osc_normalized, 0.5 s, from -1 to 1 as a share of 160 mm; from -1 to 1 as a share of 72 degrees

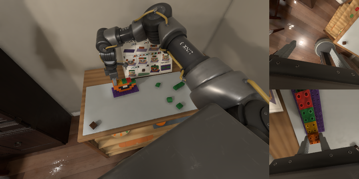R 604 -166 116, 0 0 -100, -98 20 0, 31. L 495 405 375, 0 0 -100, 0 -100 0, 110. Base. Head -30 50. Camera 117 -38 614, 56 -32 -77, -50 -87 0

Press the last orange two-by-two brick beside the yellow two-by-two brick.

[-0.001, -0.001, -0.086, 0.000, 0.000, 0.000, 1.00, 0.000, 0.000, 0.000, 0.000, 0.000, 0.000, -1.00, 0.000, 0.000, 0.000, 0.000, 0.000]
